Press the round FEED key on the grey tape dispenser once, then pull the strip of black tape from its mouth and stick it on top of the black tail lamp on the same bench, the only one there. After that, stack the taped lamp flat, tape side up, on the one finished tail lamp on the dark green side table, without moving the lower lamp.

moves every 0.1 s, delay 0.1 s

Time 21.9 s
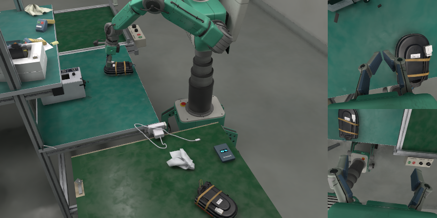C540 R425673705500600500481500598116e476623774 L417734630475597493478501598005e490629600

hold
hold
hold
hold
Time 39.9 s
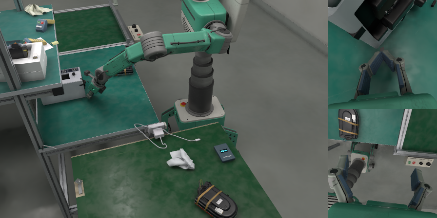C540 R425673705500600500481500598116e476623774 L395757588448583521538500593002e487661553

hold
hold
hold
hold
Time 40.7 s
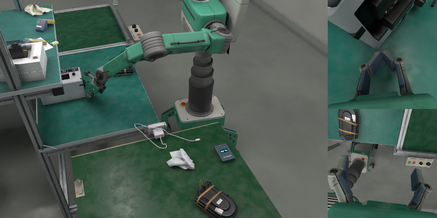C540 R425673705500600500481500598116e476623774 L395757588448583521538500593002e487661553

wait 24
L502499501
L505495499
L510490497
L514483495500500500495
L515479495
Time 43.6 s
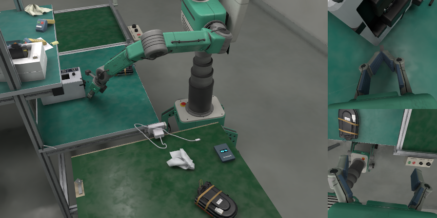C540 R425673705500600500481500598116e476623774 L398754587448583521537500593001e489657552

L513477495
L510478497
L507485498
hold
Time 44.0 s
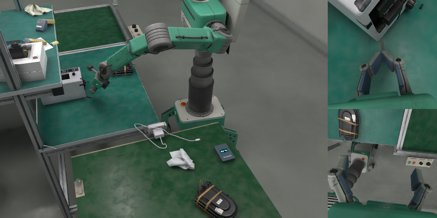C540 R425673705500600500481500598116e476623774 L401747586448583521538500593000e492650550

L502498500
hold
hold
hold
L496505502500500500520
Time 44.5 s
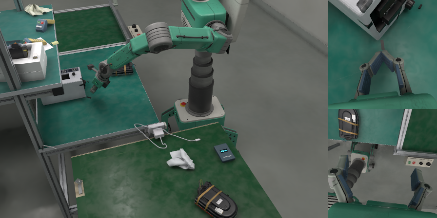C540 R425673705500600500481500598116e476623774 L402746586448583521537500593000e493649549

L491512504
L488518506500501500500
L487518506
L490515505500501501500
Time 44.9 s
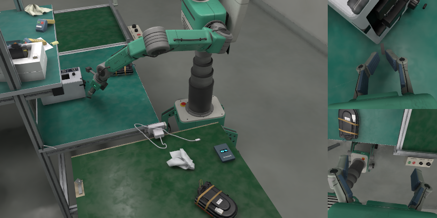C540 R425673705500600500481500598116e476623774 L397753588449583522538500592020e489657551

L493510504
L497504502
L500500501500500500500
hold
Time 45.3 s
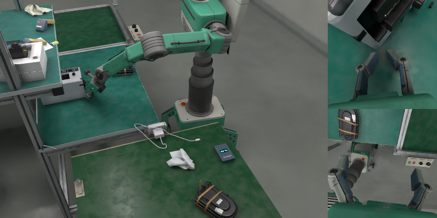C540 R425673705500600500481500598116e476623774 L395756589448583522539500592020e488661553

hold
L501500499
L501501499
L501503499
L501502500
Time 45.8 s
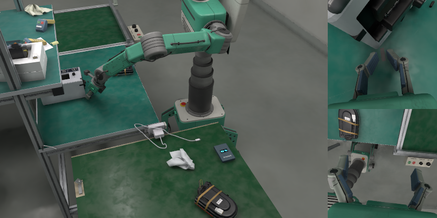C540 R425673705500600500481500598116e476623774 L395757588449583522539500592020e487662552

L501502500
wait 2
L501502500500500500490
L501502500500500500490
L501502500500500500490
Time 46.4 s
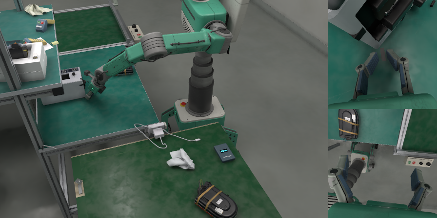C540 R426673705500600500481500598116e476623774 L395757588448583522539500592020e487662552

hold
L501502500500500500491
L501502500500500500495e499510497
L501502500500500500495e499510497
